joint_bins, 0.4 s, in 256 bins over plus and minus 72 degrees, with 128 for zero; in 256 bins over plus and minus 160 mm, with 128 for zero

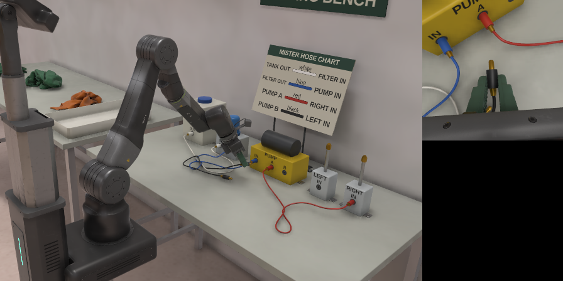R joints -6 37 97 -39 25 66, 635 -53 81, 44 -22 -87, -46 -89 -1, 14. Torso joints 399. Base. Camera -524 -1097 774, 64 68 -36, 74 -67 3

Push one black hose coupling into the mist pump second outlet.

147 130 117 186 122 32 1 128 128 128 128
